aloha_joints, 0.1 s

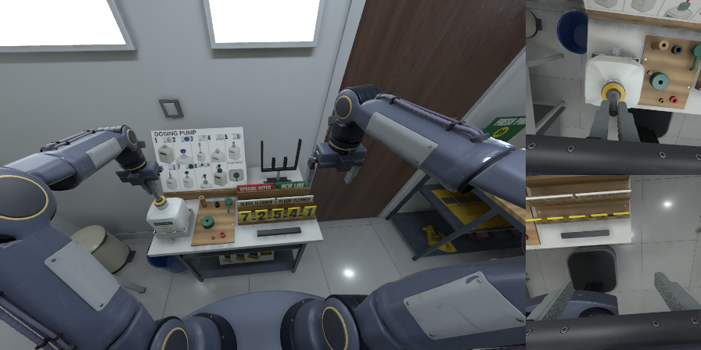R joints 3 2 17 93 -20 90 15, 377 -237 1180, 0 0 -100, 0 -100 0, 110. L joints 4 26 -6 78 -18 74 -5, 506 345 1058, 0 0 -100, 0 -100 0, 11. Torso joints 536. Base. Camera 53 -9 1552, 70 -8 -71, -11 -99 0
[0.074, 0.448, -0.111, 1.363, -0.315, 1.283, -0.090, 0.10, 0.051, 0.041, 0.296, 1.622, -0.351, 1.568, 0.264, 1.00, 0.536, 0.000, 0.000, 0.000]

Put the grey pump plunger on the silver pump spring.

[0.076, 0.452, -0.111, 1.373, -0.315, 1.268, -0.088, 0.06, 0.051, 0.041, 0.296, 1.622, -0.351, 1.568, 0.264, 1.00, 0.536, 0.000, 0.000, 0.000]
